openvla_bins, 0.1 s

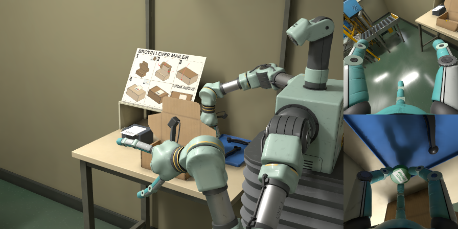R 169 127 2028, -1 94 33, -10 33 -94, 41, tips 0 -28 146, 24 14 146, -25 15 146. L -69 119 1084, -59 12 80, 73 -34 59, 142, tips 0 82 147, 71 -41 147, -71 -41 147. Base. Camera 1703, 1 -94 -33

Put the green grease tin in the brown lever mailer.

128 128 128 128 128 128 47 128 128 128 128 128 128 128 128 128 128 128 128 128 128 128 255 128 128 128 128 128 128 128 128 128 128 128 128
